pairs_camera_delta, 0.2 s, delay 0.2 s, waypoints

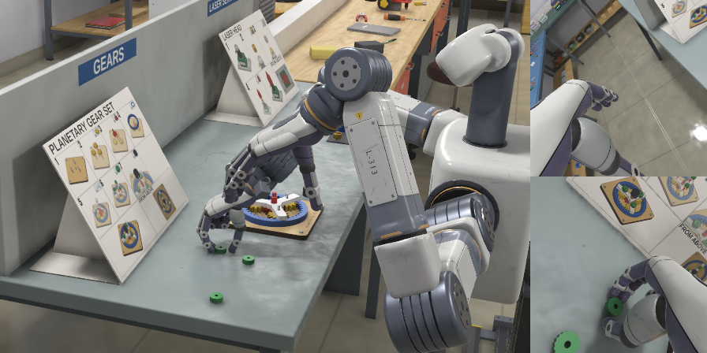R -89 144 1829, -5 93 37, -99 -8 8, 27, tips 15 26 124, 24 68 125, 6 67 125, -10 40 66, -21 39 60. L 15 29 1256, -5 93 37, 96 14 -24, 96, tips 15 12 123, 21 -106 124, 4 -106 125, -13 -107 122, -28 -104 102. Camera 828, 5 -93 -37

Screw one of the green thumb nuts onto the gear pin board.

R: position x=-2 y=-1 z=+0 rotation rx=-0.3 ry=+1.0 rz=+0.2 grip=-11 thumb thumb_x=+0 thumb_y=+2 thumb_z=+0 index index_x=+0 index_y=-8 index_z=+0 middle middle_x=+0 middle_y=-8 middle_z=+0 ring ring_x=+0 ring_y=+1 ring_z=-1 little little_x=+0 little_y=+0 little_z=+0 | L: position x=+0 y=+0 z=+0
